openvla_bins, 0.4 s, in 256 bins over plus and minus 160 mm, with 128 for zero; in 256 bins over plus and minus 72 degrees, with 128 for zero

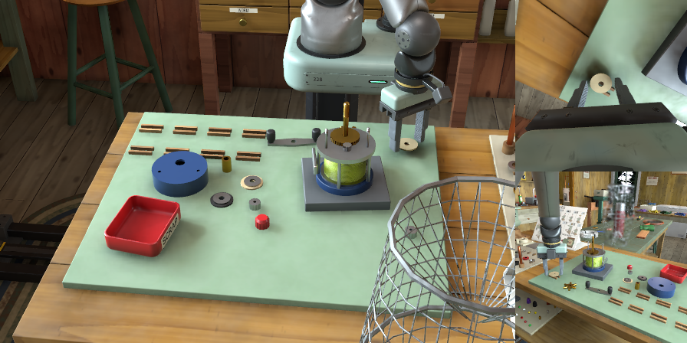R 287 -61 1452, 3 80 59, -86 32 -39, 50. Base. Camera 855, -3 -80 -59

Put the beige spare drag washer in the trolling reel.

128 128 128 128 128 128 75 128 128 128
